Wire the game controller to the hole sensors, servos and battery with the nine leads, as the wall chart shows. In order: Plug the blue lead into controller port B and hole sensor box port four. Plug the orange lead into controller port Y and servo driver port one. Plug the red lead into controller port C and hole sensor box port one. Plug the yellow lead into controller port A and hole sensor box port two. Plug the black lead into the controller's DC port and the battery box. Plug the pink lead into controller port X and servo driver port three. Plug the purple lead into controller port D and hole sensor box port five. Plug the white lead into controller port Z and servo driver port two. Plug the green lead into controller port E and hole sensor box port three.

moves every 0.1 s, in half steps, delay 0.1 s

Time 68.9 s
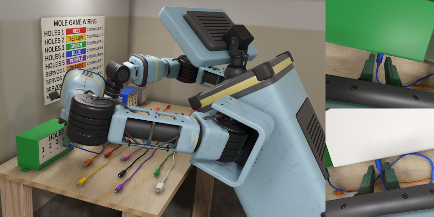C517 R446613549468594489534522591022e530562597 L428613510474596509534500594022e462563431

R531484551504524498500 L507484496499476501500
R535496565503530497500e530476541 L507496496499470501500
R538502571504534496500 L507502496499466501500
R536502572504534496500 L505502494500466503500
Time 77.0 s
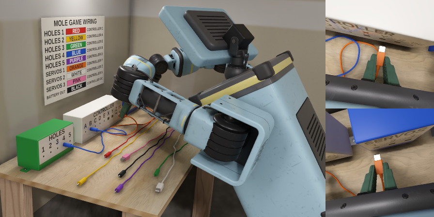C517 R479614624463592514536500593015e574558637 L463614587463592514536500593015e478560503

R494504503 L494504500
R490510505 L490510502499500499500
R486512506499498499500 L485512505
R485510508 L482510505
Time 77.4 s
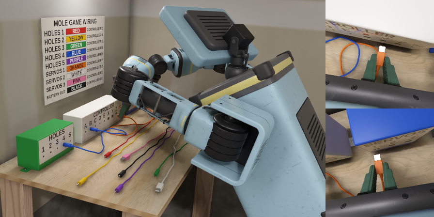C517 R478615625464592514536500593015e573559637 L462615587464592514536500593015e478561503

R485506508 L483506503
R486502506 L485502505
R482500508 L482500508500498500500
R475500509 L475500509
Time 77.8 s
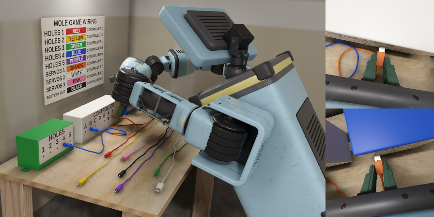C517 R475617626464592513535501594015e570560636 L458617588464592513536500593015e478562504

R475500509 L475500509
R478500509 L473500511
R481500509 L475502509
hold
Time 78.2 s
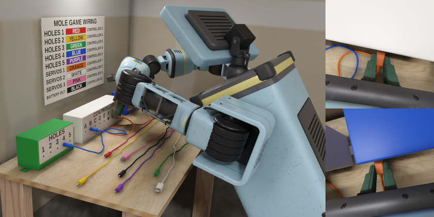C517 R472617627465593512535501594015e567561635 L456616589466593512535501594015e480563506

hold
R494500503502500504500e507492501 L493502502
R503500500 L503502497
R504500498 L506500497
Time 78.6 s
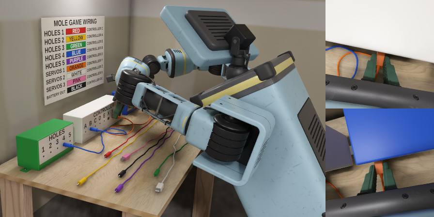C517 R472617627465593512535501594015e568560635 L456617589465593512535501594015e479563506

R504500498 L503500497
hold
L503500497
R504500498501500499510 L503500497499500499510
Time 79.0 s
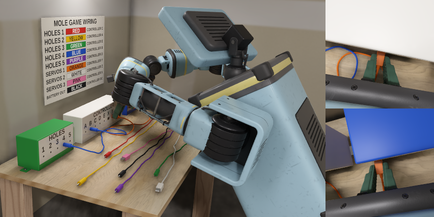C517 R472617627464592513535501594015e569560635 L456617589464592513535500594015e478563505

hold
hold
hold
R500498500
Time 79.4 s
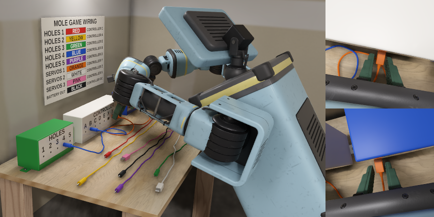C517 R473617627464592513535500594025e569560635 L457617588464593513535500594025e478563505

R501490499 L503490500
R504478498 L506478497
R507466498 L508466497
R510458495 L508460497
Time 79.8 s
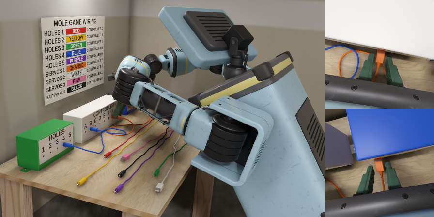C517 R474614627464592513535500594025e569559635 L457614588465593513535500594025e479562505

R508462497 L508462497
R507474498 L507474496
L504488498
R501498499
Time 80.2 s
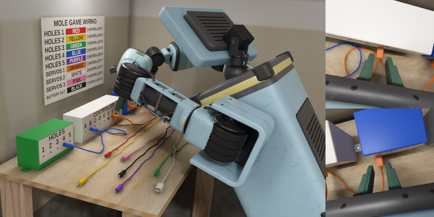C517 R475607626464592514535500594025e571556635 L459607587465593513535500594025e479558504

R500500500
hold
hold
B496504500
B491512500
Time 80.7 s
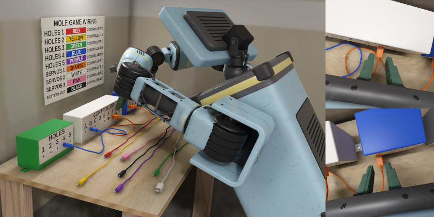C517 R475606626464592513535500594025e571556635 L459606587465593513535500594025e479557504

B486521500
R500496492500500500500 B481527501
R498498496 B479529501
B479529501
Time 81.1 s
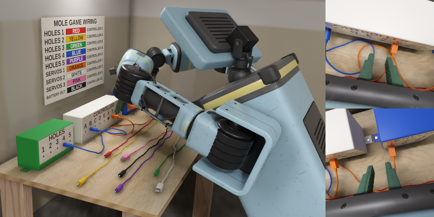C517 R476606614464592513534500594025e572556625 L460606575465593513535500594025e480557494

B482526501
L499500501 B486520500
B491513500
hold
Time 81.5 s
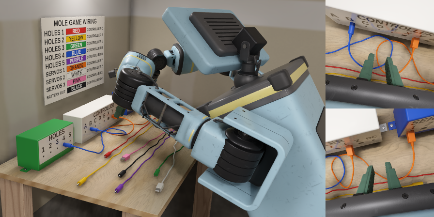C517 R477606600464592513534500594025e573556611 L461606562465593513535500594025e482557480

hold
hold
hold
hold
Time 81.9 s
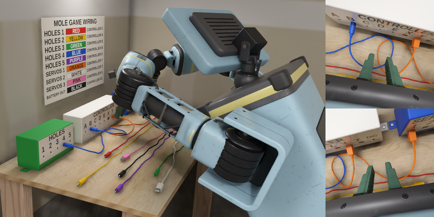C517 R477606601464592513534500594025e573556610 L461606562465593513535500594025e482557479

hold
hold
R500500503500500500509 L500500500500500500509
R504500507500506500500 L500500494500494500500
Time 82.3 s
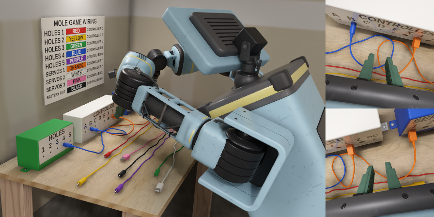C517 R477606601464592513534500594025e573556610 L461606562465593513535500594025e482557479

R510502515500512500500 L500502489500488500500
R516504529499520499500 L498504482501480499500
R522506540499528499500 L496506475501472499500
R527506547497534500500 L496506469501466499500
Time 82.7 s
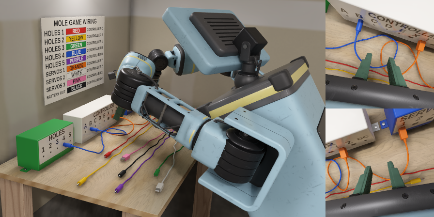C517 R480607605466593516545501589034e575556611 L461607559464593509524500597034e481557478

R530506547497536500500 L498506468500464497500
R530506550499536499500e517496505 L498506468500464497500
R530506550499536499500e516494504 L498506468501466499500
R528506549499536499500 L499506466501466499500
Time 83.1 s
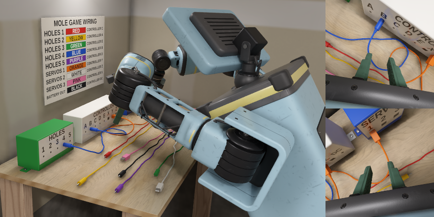C517 R486608616472593523567502574034e579556612 L461608552464593500497499600034e480557476

R530506547499534499500 L500506467500464497500
R530506547499534499500 L499506469500464497500
R531506549499536499500 L498506468501464499500
R531506549499536499500 L499506466503464497500
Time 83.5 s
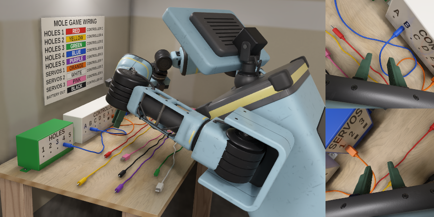C517 R493609627480594528585502553034e581557613 L461609545466594491470499595034e478557474

R530506547499536499500e507498501 L500506467501466496500
R530506547497536497500e503498500 L499506469500466497500
R530506547497536500500e503504503 L499506469501464499500
R530508547497534500500e503504503 L499506469501464499500
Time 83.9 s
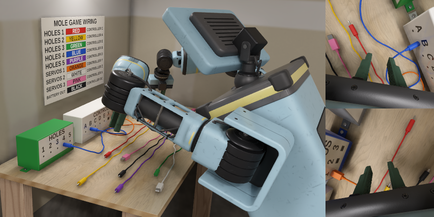C517 R500611637489594531596502528034e583557614 L461611537472594483445498584034e476557471

R530506547499534499500 L500506467500466497500
R530506544499536499500 L500506467500466497500
R530508544499536499500 L500508467501464499500
R528508543499536499500 L500508465501464499500
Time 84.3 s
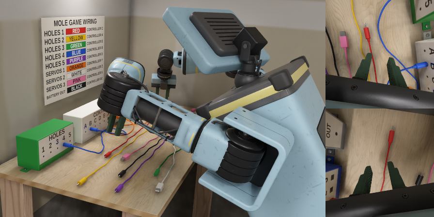C517 R506612648498595531600502501034e583558614 L461612530478595477425499566034e474558467

R525510540499534499500 L500510462500466497500
R525512537499534499500 L500512459500466497500
R522512532499532499500 L499514460501468499500
R516510524499524499500 L499510469501476499500
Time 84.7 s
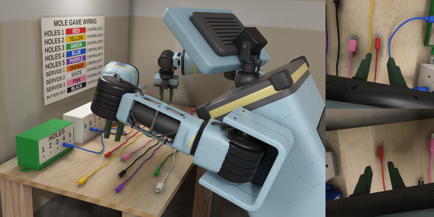C517 R512615657507595529597501474034e581561614 L461614522486595473410499544034e470559461

R510506515500514500500 L501506482500486497500
R506504508500506500500 L500502492500494500500
L500500497500498500500
L500500500
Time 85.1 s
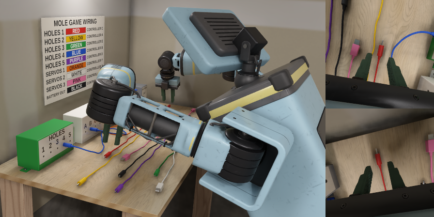C517 R514616660510596527594500465034e580562614 L461616518489596472406500535034e468560457

hold
hold
hold
R500506503500500500489 L499508499500498500485
R500516506e496500499 L496516496
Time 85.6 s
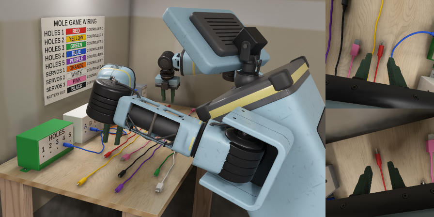C517 R514616660510596528594500465031e580562614 L461616518490596472406500535034e468560457

R500526511 L493526493
R502530513 L493530490501498501500
R502530510 L494530492e495504490
R503524508 L497526494e497504492
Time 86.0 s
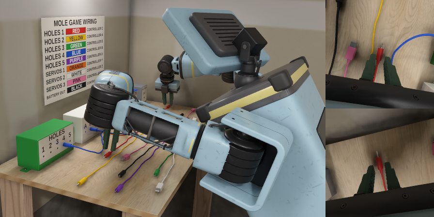C517 R514622662510596527594500465023e579564614 L459622516490596473406500534019e467563456

R503518506 L498516496
R503512503 L498512496
R500504500
hold
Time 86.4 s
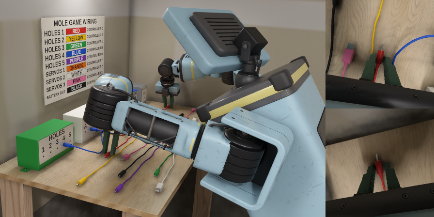C517 R515625663510596527594500465023e579565614 L459624516490596473406499533019e467564455

hold
R497500500500500500477 L499506499499500499481
hold
L499504499499500501500
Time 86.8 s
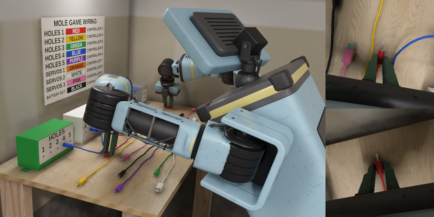C517 R514625663510596528594500465014e579566614 L459625516491596473406500533012e467564455

hold
hold
R500500500
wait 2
R500490500 L499494499
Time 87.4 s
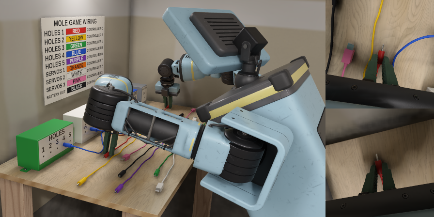C517 R514625663510596528594500465012e579566614 L459625516490596472406500533012e467564455

R499478499 L497480497
R494460492500496500500 L494460492500504500500
R490446482500490500500 L487446485500508500500
R479440461499482501500 L472442468500518500500
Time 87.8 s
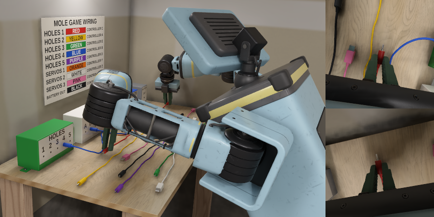C517 R514619662509596528595500467012e579564614 L458619515489596473406500535012e467562454

R467446442499474501500 L459444453500526500500e496458446
R457458426499468501500 L456458450500532500500e498456443
R452472417497466503500e498476493 L459472456499534499500e498472449
R449488411497464503500e494482492 L466488466497536500500
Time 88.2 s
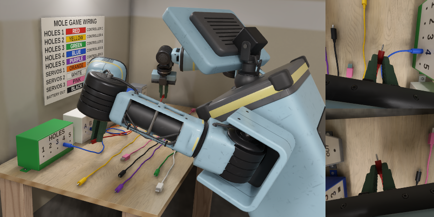C517 R506608648502596528599501488012e580558613 L450608505484596476416500554012e466553444

R448498410497464503500e488490492 L474498475499536501500
R446502408496464504500e483496492 L478502479500536500500
R448504407496464504500e478498491 L478502479500536500500
R448504407497466503500e473500488 L478502479500536500500
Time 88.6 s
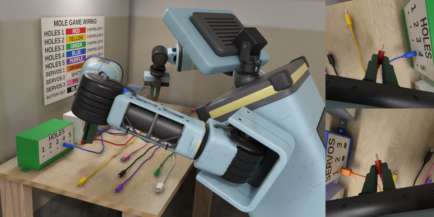C517 R495607628492596525599504515012e577555611 L444608499478596481434500575012e465553435

R448504407497466503500e467500485 L478502479500536500500
R446504405499464504500e464498483 L481504479500536500500
R448504407499464504500e464496480 L481504479499534499500
R448502407496464504500e461496477 L478502479499534499500
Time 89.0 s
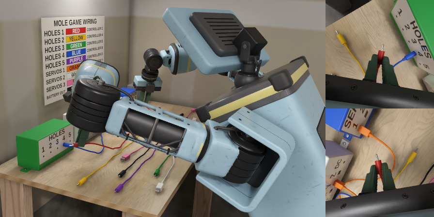C517 R483608607483596521591507541012e570555608 L440608495474596487457500590012e464554427

R449502405496464504500 L478504479500536500500
R449504405497464503500 L481504479500536500500e497520459
R448504407497464503500 L481502479500536500500
R448504407497464503500 L480504481500536500500
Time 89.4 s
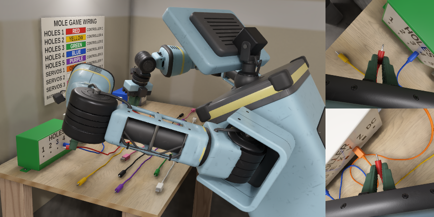C517 R472609586476596513576510564012e561555603 L435609490472596495483500599012e464557419

R449504405499464504500e451508462 L480504481500536500500
R449502405499466504500e451504456 L481502479499536499500
R451504410497466503500e452508455 L481504479499534499500
R454510424496466504500e459514462 L478510485500534500500
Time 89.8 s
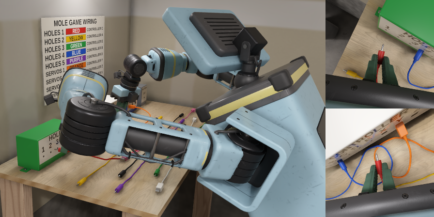C517 R461610565472596505556512582012e549556594 L431610485472596502511501599012e464559411

R459516445497468503500 L477514492500532500500
R469518468497476503500 L480514501500524500500
R480516489500484503500 L486512503500514500500
R492510500 L494508503500506500500
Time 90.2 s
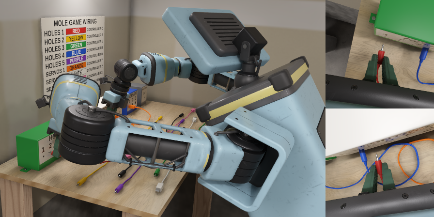C517 R453613554470595497538515591012e542560586 L427612484473596508530500595012e465562407

hold
L500500500
hold
hold
R497504503 L496506502500502500500
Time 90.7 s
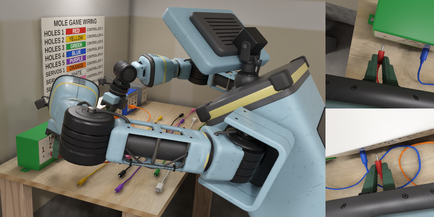C517 R452614554469595497535515592012e541561586 L426613484473596509533500595012e464563407

R493510504497500500500 L490512502501504499500
R489514503 L484516502
R487514505 L482516502501502499500
R486508506500498500500 L482510505
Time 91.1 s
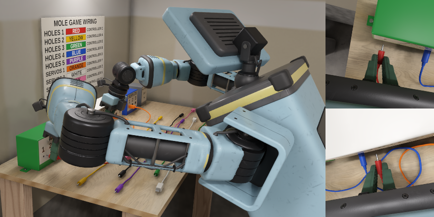C517 R451615555469595496535516592012e540563586 L424615484474596510534500594012e464564407

R485502508 L483502506
R479500508 L479500511
R473502511 L473502511
R473502511 L473502511
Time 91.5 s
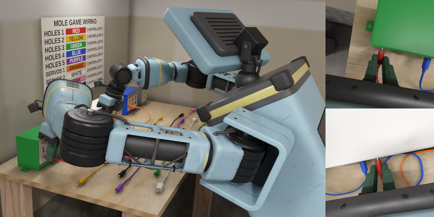C517 R448617556470595495535516592012e538565583 L420617485475596510535499594012e463565410

R475502509 L473502511
R476502511 L478502509
hold
hold
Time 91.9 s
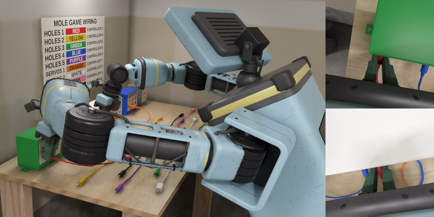C517 R446617557471596495535516592012e536566580 L419617486477597509535500594012e463565412

R493502502 L492502503
R501502499 L503502500
R504500498 L504502498
hold
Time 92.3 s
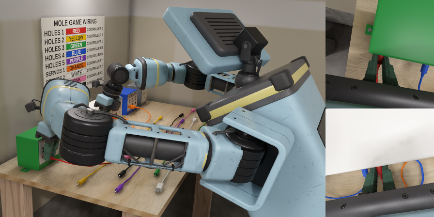C517 R446617557470595495535516592012e537565582 L419617486475596510535499594012e463565411

R503500500
hold
R503500500501500499510 L503502500500500500510
hold
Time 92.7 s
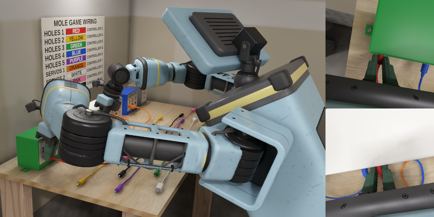C517 R446617557469595495535516592013e537565582 L419617486474596510535499594012e463565410

hold
hold
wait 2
R503490500 L503488497
R507478501 L506478497
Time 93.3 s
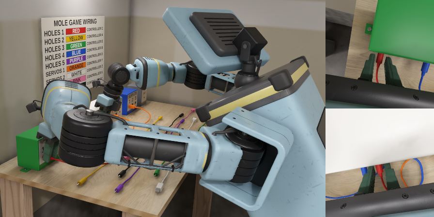C517 R447617557470595496535515593022e537565582 L419617486474596510535499594022e463565410

R516466507500504500500e514472511 L510466495500496500500
R523462513499510499512 L514462494499492499512
R530472526500518497500 L515472492500482500500
R536488534503526497500 L517486491500474500500
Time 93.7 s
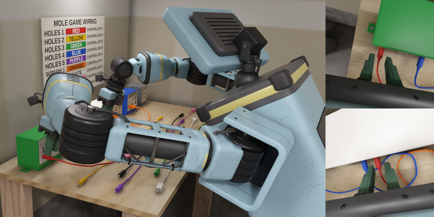C517 R450610558470595497538515591027e540560584 L421610485474596509532499595030e464562409

R541498544503532497500 L515498490500468500500e503488500
R544502547501534496500 L515502490499466501500e502490504
R542504548501536496500 L517504491499464501500e500494506
R542504548503536497500 L515504490500464500500e500494506
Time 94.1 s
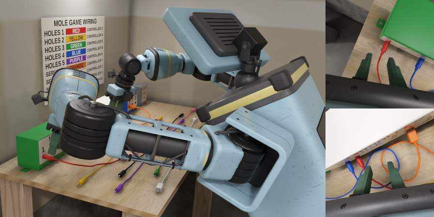C517 R458609567472596505558513580034e547557591 L425609483472596503510500600034e465560409

R544504547503536497500 L514504491500464500500
R544504547501536496500e527486520 L515504490500464500500
R544504547501536496500 L517504491500466500500
R544504547501536496500 L517504491500466500500
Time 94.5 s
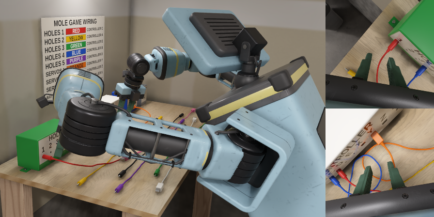C517 R468610578477596513578510561034e554555597 L428610481472596495482500598034e465559410

R545506548503536494500 L517504491500464500500
R545504548504536496500 L517506491500464500500
R545504545503536497500e527494518 L515506490500464500500
R545504545501536496500e527490515 L515504490500464500500
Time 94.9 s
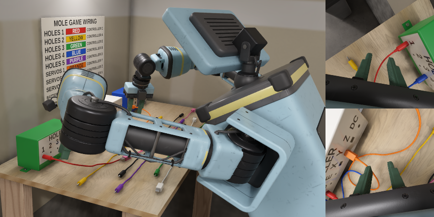C517 R478611588484597521592507538034e560554602 L432611479474596487456500590034e464559412

R545504545501536496500 L518504490500464500500
R545504545503536497500 L518504492500466500500
R544504547503536497500 L518504492500466500500
R544506547501536496500 L520504491500464500500
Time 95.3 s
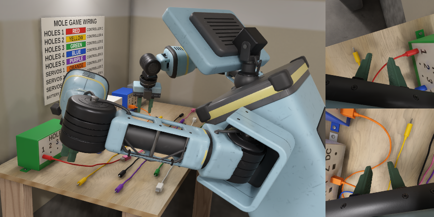C517 R488612598493597525599504511034e566553605 L436612477479596481433500574034e464559413

R542508543503536494500 L524508487500464500500e501494501
R542510540503536494500 L531510485500464500500
R538512536503534497500e517498508 L536512482500466500500
R535514533503532497500 L539514482500470500500
